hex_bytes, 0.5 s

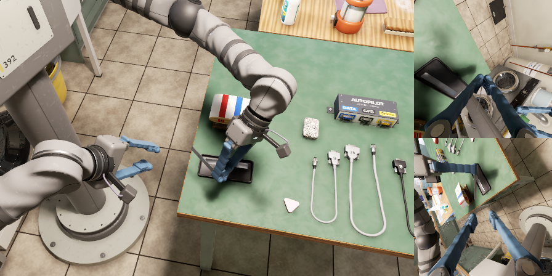R -120 714 434, 48 70 52, -39 71 -59, 30. L 47 783 425, -42 83 -36, -65 -56 -51, 0. Camera 882, 2 83 56, 100 -2 0

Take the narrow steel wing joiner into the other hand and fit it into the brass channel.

5C380C643800800800C2F66F73A82AB5C5F4CBAFFF
